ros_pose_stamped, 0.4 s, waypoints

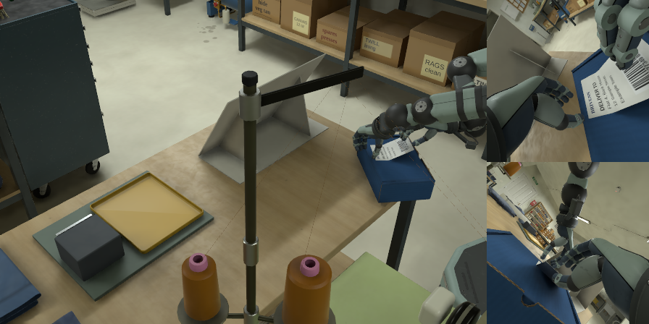R 545 87 937, 71 20 -68, 66 15 74, 24, tips 13 19 104, 18 56 105, 4 55 105, -11 56 102. L 654 111 909, 2 0 -100, -54 84 -1, 35, tips 12 -15 104, 18 -63 105, 3 -63 105, -10 -63 102. Base. Camera 864 1352 1808, 10 -78 -61, -99 -12 -1
right_pose: {position: {x: 0.5450, y: 0.0867, z: 0.9371}, orientation: {x: 0.565, y: 0.721, z: 0.323, w: 0.239}}
right_gripper: {position: 0.0240}
right_thumb: {thumb_x: 0.0134, thumb_y: 0.0191, thumb_z: 0.1038}
right_index: {index_x: 0.0175, index_y: 0.0562, index_z: 0.1048}
right_middle: {middle_x: 0.0035, middle_y: 0.0553, middle_z: 0.1052}
right_ring: {ring_x: -0.0108, ring_y: 0.0560, ring_z: 0.1018}
left_pose: {position: {x: 0.6544, y: 0.1108, z: 0.9087}, orientation: {x: -0.282, y: 0.959, z: -0.003, w: 0.007}}
left_gripper: {position: 0.0349}
left_thumb: {thumb_x: 0.0125, thumb_y: -0.0155, thumb_z: 0.1044}
left_index: {index_x: 0.0177, index_y: -0.0629, index_z: 0.1050}
left_middle: {middle_x: 0.0035, middle_y: -0.0630, middle_z: 0.1046}
left_ring: {ring_x: -0.0105, ring_y: -0.0634, ring_z: 0.1023}
base: {forward: 0.0000, left: 0.0000, turn_left: 0.000}

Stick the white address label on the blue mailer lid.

right_pose: {position: {x: 0.5868, y: 0.0329, z: 0.9972}, orientation: {x: 0.574, y: 0.732, z: 0.295, w: 0.218}}
right_gripper: {position: 0.0394}
right_thumb: {thumb_x: 0.0127, thumb_y: 0.0108, thumb_z: 0.1039}
right_index: {index_x: 0.0175, index_y: 0.0622, index_z: 0.1058}
right_middle: {middle_x: 0.0033, middle_y: 0.0627, middle_z: 0.1052}
right_ring: {ring_x: -0.0107, ring_y: 0.0620, ring_z: 0.1018}
left_pose: {position: {x: 0.6199, y: 0.0967, z: 0.9035}, orientation: {x: -0.281, y: 0.960, z: -0.003, w: 0.007}}
left_gripper: {position: 0.0360}
left_thumb: {thumb_x: 0.0123, thumb_y: -0.0150, thumb_z: 0.1043}
left_index: {index_x: 0.0177, index_y: -0.0627, index_z: 0.1050}
left_middle: {middle_x: 0.0035, middle_y: -0.0629, middle_z: 0.1050}
left_ring: {ring_x: -0.0104, ring_y: -0.0635, ring_z: 0.1022}
base: {forward: -0.0001, left: -0.0001, turn_left: 0.000}
